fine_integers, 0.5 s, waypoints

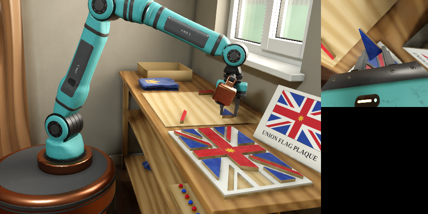R 466 -639 821, 0 0 -100, 61 -80 0, 41. Camera -480 -1409 1202, 59 75 -30, 79 -61 5
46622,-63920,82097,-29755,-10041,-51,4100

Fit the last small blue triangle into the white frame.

31869,-80237,82055,-29701,-10169,-39,3110
